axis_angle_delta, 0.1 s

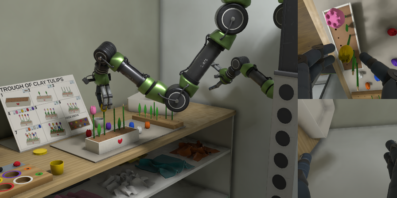R 572 -253 213, 99 -7 -12, 12 0 99, 126, tips 0 -75 146, 12 74 147, -12 74 147. L 486 548 193, -10 0 -99, 97 -21 -10, 42, tips 0 30 145, 12 -29 146, -12 -29 146. Base. Camera -872 1472 611, 73 -64 -23, -66 -75 0

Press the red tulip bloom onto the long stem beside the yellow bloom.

right position: 0.0 0.0 0.0; rotation: 1.00 0.01 0.03 0.1; thumb: 0.0 0.0 0.0; index: 0.0 0.0 0.0; middle: 0.0 0.0 0.0
left position: 0.7 -0.6 3.3; rotation: 0.67 -0.57 0.48 1.0; gripper: 4.3; thumb: 0.0 0.1 0.0; index: 0.0 0.0 0.0; middle: 0.0 0.0 0.0
base: 0.0 0.0 0.0
